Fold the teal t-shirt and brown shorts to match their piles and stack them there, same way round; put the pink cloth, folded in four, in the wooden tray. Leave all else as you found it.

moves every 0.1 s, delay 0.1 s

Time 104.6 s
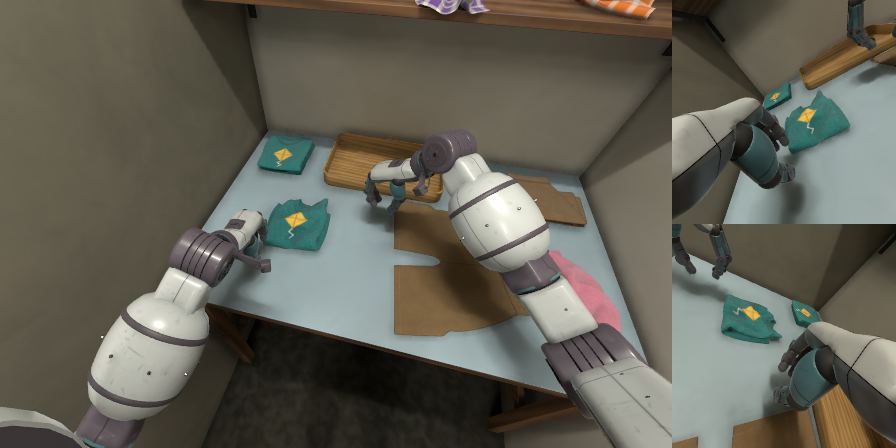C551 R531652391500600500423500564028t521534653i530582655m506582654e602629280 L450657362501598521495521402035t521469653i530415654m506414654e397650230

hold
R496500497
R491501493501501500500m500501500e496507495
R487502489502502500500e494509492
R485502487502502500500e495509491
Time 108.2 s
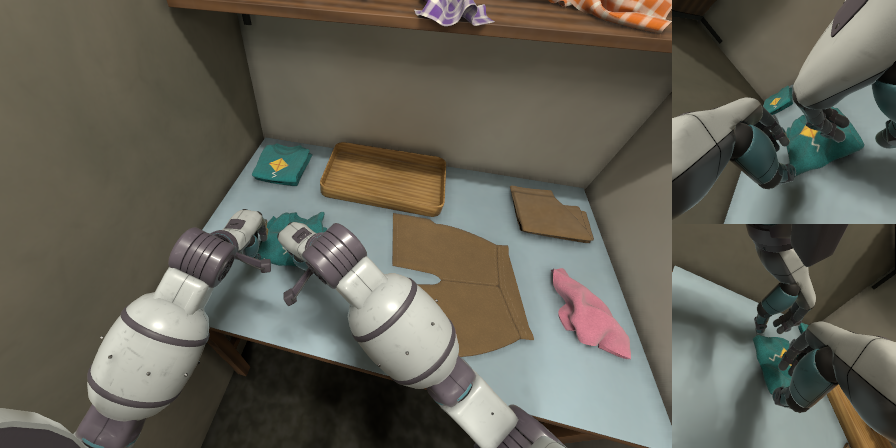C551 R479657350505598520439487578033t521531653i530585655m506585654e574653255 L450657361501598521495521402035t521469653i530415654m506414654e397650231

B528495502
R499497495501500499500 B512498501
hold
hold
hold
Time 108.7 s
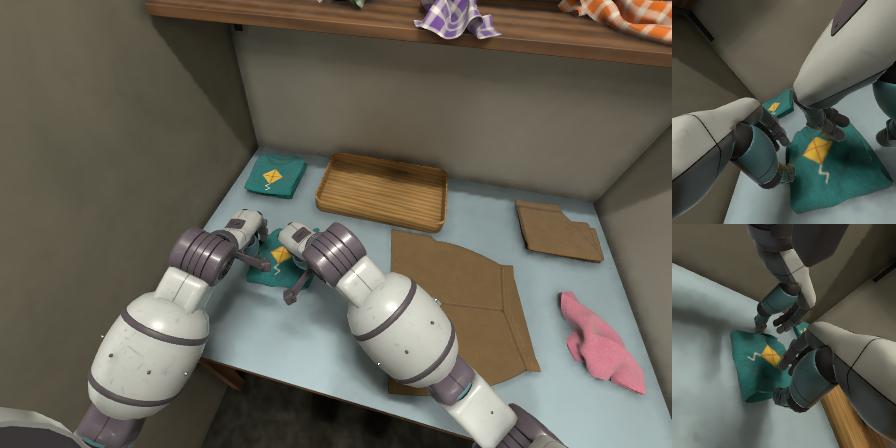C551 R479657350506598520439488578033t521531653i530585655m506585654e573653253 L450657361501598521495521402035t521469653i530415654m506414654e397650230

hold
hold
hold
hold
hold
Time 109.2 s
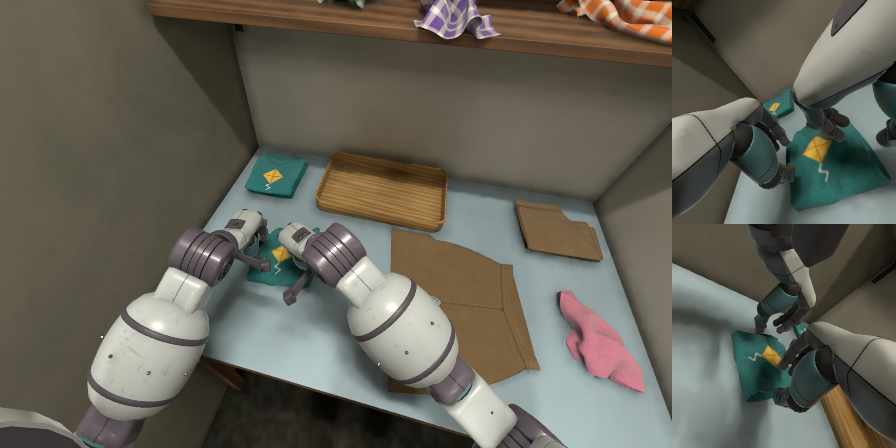C551 R479657350506598520439488578033t521531653i530585655m506585654e573653253 L450657361501598521495521402035t521469653i530415654m506414654e397650230

hold
hold
R499502499499500501500 L499502498
R498505498499501502500 L498503494499499500500
R497507496499501502500 L498505491498498501500
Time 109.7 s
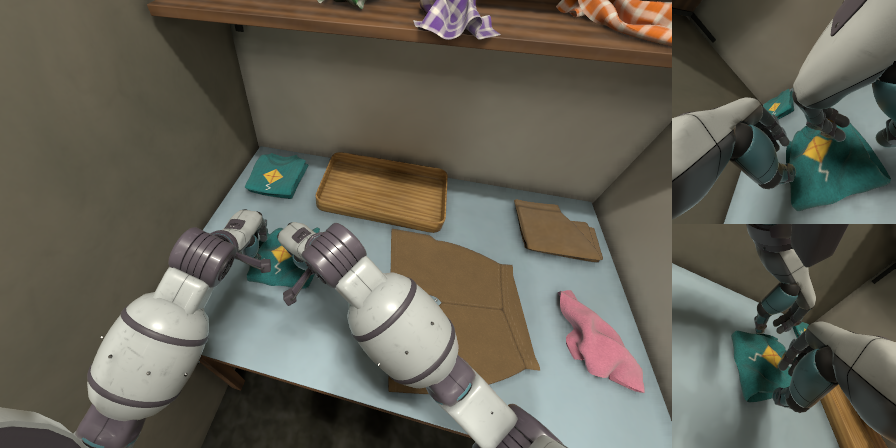C551 R479658350505598519439488578033t521531653i530585655m506585654e573653252 L450658361501598521495521402035t521469653i530415654m506414654e396650228

R496508495498502502500 L498506491498498501500t500499500i500501500m500501500
R496509496497502503500 L497508491498498501500
R496511496497502504500 L497509490498498501500
R497512496497502504500 L497510490498497501500
R497512496497502504500t501500500i500499500 L498511491498497501500m500499500
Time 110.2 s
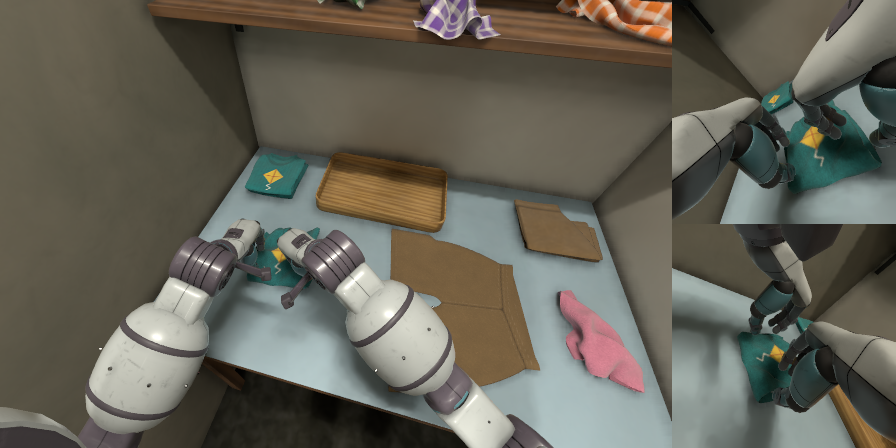C551 R477662348501599516442488581033t521531653i530585655m506585654e572654249 L448661356499598517498517402033t521469653i530415654m506415654e397650225

R498513497497502504500 L498512493497497501500m500501500
R499514498497502504500 L498513494497497501500
R500514499498502503500 L499513497498497501500m500501500
R500513500499501502500 L500513498498498501500
R500513500 L500513499
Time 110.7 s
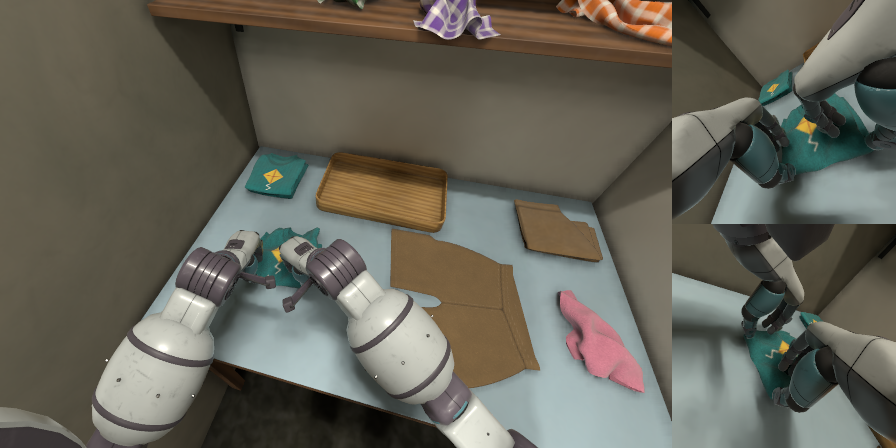C551 R475670346494599510446488583033t522531653i530584655m506585654e571656243 L447668352496599513504513401032t521469653i530416654m506416654e401651221

R500513500 L500512500
R500512499 L500512500
R500510500 L500511500
R500508500 L501509500
R500507500 L501507500
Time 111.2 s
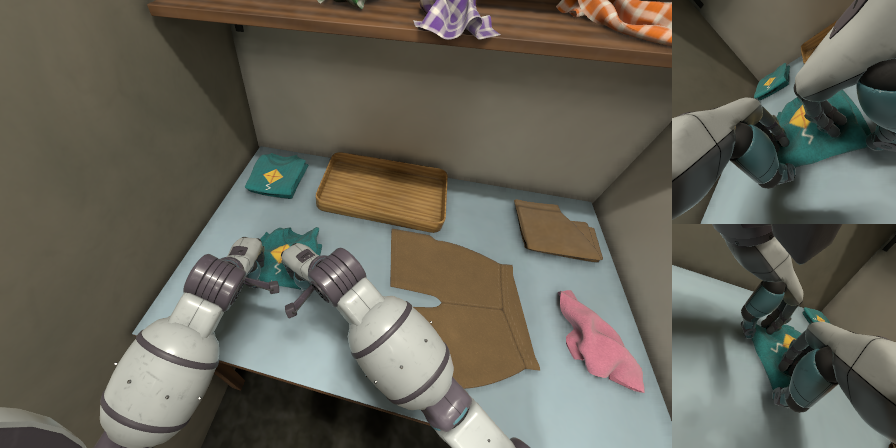C551 R476676346494599510446488583033t522531653i530584655m506585654e571656241 L447674352496599512504512401032t521469653i530416654m506416654e402652219

L500505500
R500504500i500501500
hold
Lm500499501
hold
Rt500501500i500499500m500499500 Lt500498500i500501500m500501500
R499504501t500504500i500498500 L499502501t500496499i500502499
R499504502t501513497i500492498m500496499 L499502502t501487497i500508498m500504498
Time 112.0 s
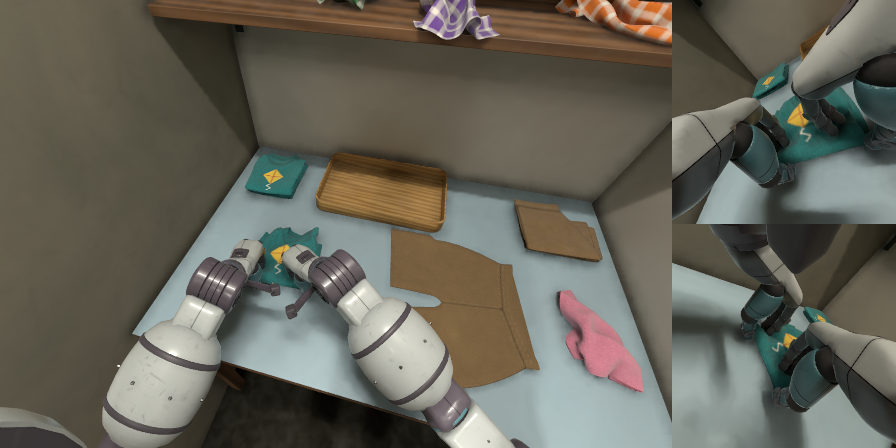C551 R475676346494599510446488583032t521532653i530584654m506585654e571656242 L447676352496599512504513401032t522468653i530415654m506416655e402652219

R499504502t502522494i500487496m501493498 L499502503t502480495i500513497m500507498
R498503503t502522493i500486496m501492498 L500502503t502480494i500513497m500507498
Rt501514496 L500501503t501486496i499511498m500506499
R499502501t501508498i499493499m500496500 L500501502t500490497i499509497m500505499
R499502501i499493498m500496499 Li500509498
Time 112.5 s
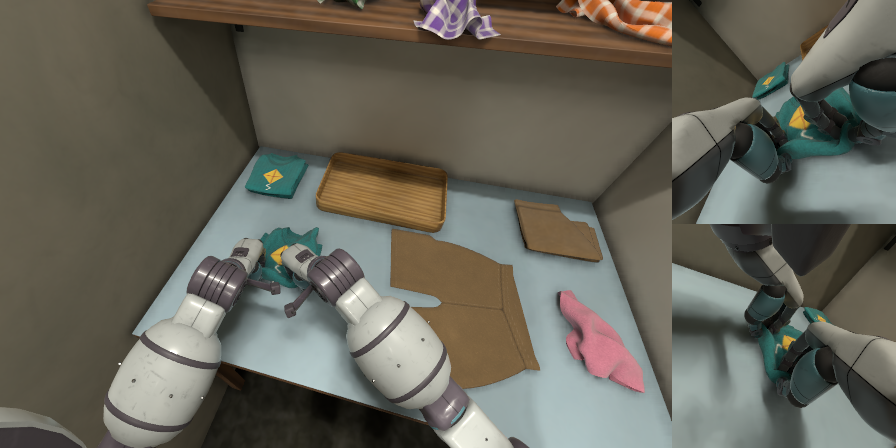C551 R475677347493599510446488583005t523550649i530573652m506577652e571656242 L447676353496599512504512401006t523450649i530424653m506423652e402652219

R499502502t501508497i500492498m500496499 L499502502t501490497i500510497m500504499
Rt501510497i500491497m500495499e504498505 L499502503
R499502502e508497508 L500502503t501489496i500510497m500505499
R499502503e506498507 L500502503i500510497
Rt501511496i500490497m500496499e501499504
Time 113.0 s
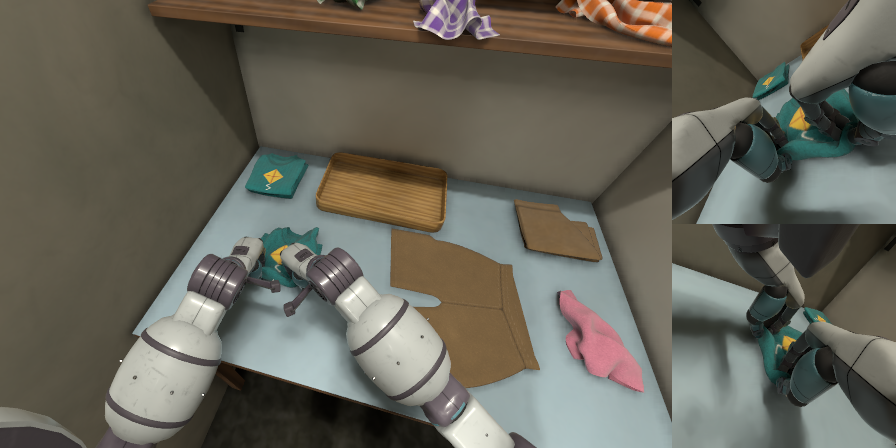C551 R474677348494599511446488583003t523550650i530573652m506574652e572655245 L447676355496599512504512401004t523451650i530426653m506425652e402652221

R499503502 L499503503t501488496i499510497m500505499
R498503503 L499503504i499511497
Rt501512496i499490497m500497500 Lt501487496
R499503503 L500503503m501505499
R499503502i499489497m500497500 Lt501485495i500511496m501505498
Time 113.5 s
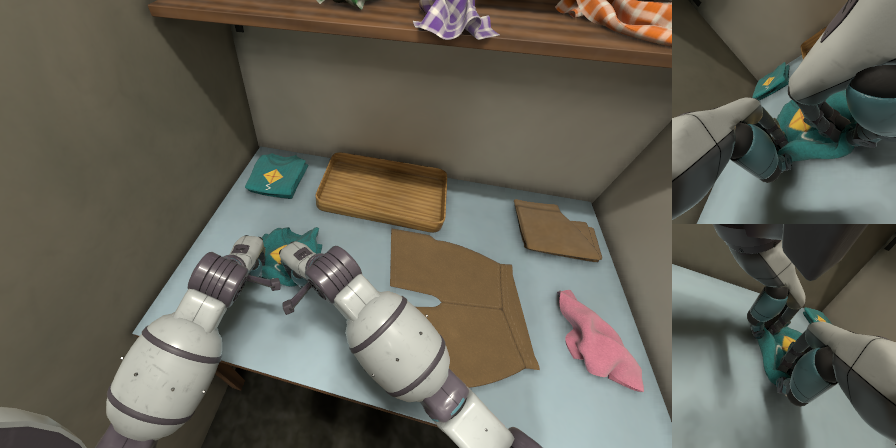C551 R474677349493599510446488583002t523550650i530572653m506572652e572655246 L447676356496599512504512401004t523451650i529427653m505427653e402652222

Rt501513495m500497499
Rt501514495i500488496m500497499 Li500512496m500506498
Rm500497499
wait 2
Lt501484495i500512496
Rt501515495
hold
Ri500488496m500496499 Li500513495m501506497
L499504502t501484494
hold
Lm500507498
Ri500487496
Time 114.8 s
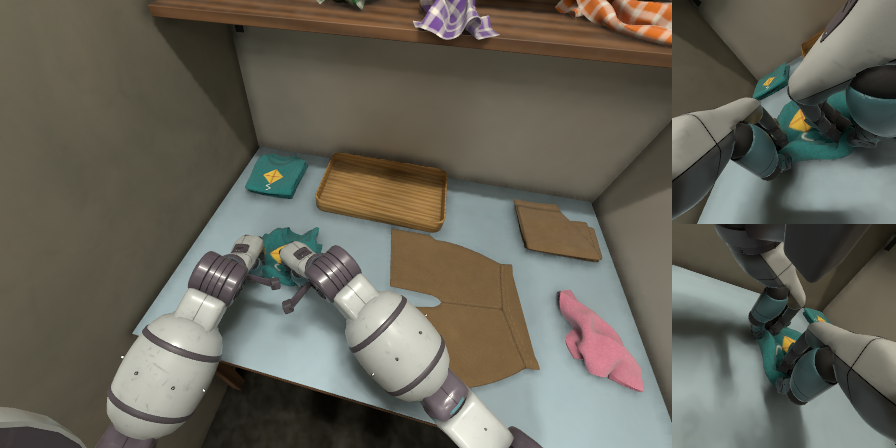C551 R474677349493599511446488583001t522550651i530572654m506571652e572655246 L447676356496599512504513401003t523451651i530428654m506427654e402652222

R500500502500500500500t501516495 L500500501500500500500
R500496502501500500500 L500496502501500499500
R500491502502500499500t501517494i499487495m501495499 L500492503502500499500t501483494
R500487502503500499500i499486494 L500487502503500499500
R500483502504500499500i499485494m500494498 L501483502504500499500
R500482502504500499500t501517494 L501482502505500499500
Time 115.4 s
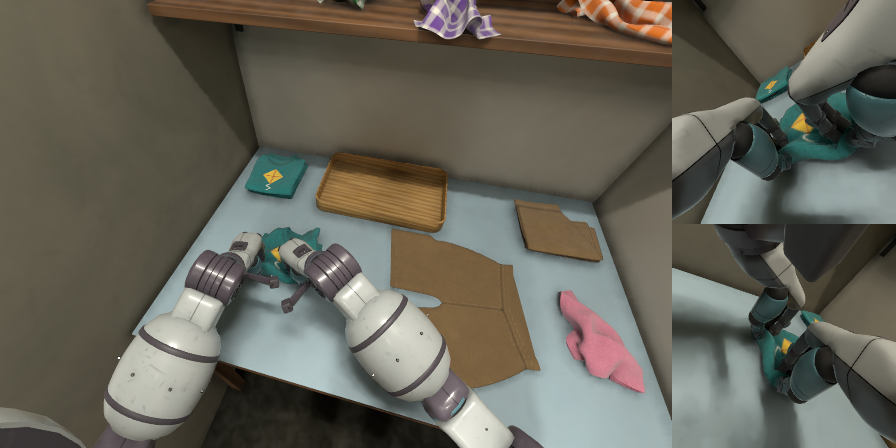C551 R474672350494599514446485583001t523550651i530572654m506571654e572655246 L447671356497599516505516401003t523451651i530427654m506428654e402652221

R500481503505500499500 L501481504505500499500
R501481504505500498500 L501481504505500499500e497499502
R501481505505500498500t501517493 L500481506505500499500i499514496
R501482507505500499500 L500482506505500498500
R501482508505501499500m501494497 L501482507505500498500i500515495
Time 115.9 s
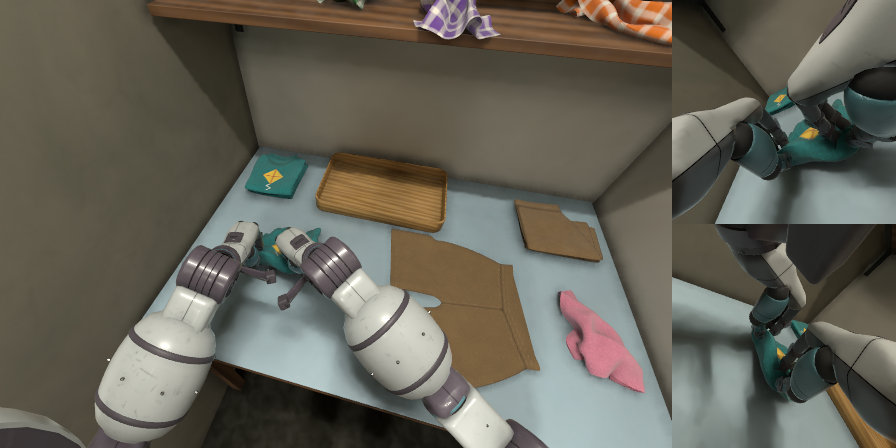C551 R474661352497597523445479581001t523550651i530572654m505570654e572654249 L447660359499597525505525403003t523451651i529427654m506428654e401652222

R501483508505501498500 L501484508505500499500t501482493m500508496
R500485508505500498500 L500485508505500499500i500515494m500508497
R500487507504500499500 L500487508504500499500
R500489506503500499500 L501489507504500499500
R500491506503500499500 L500491506503500499500
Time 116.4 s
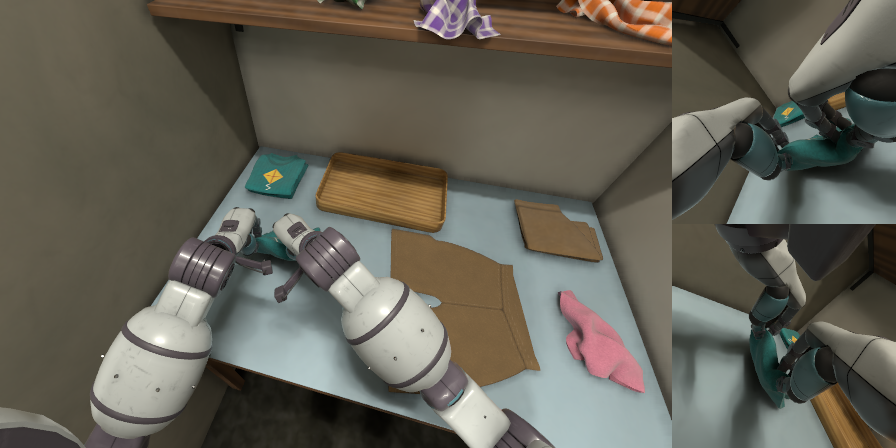C551 R475654356499595531445474580001t523550651i530572654m506570653e571654252 L448653363501595532506532405003t523451652i530428655m505428654e402652224

R500495504 L500495503
L500498501501500500500
R500500500
hold
hold
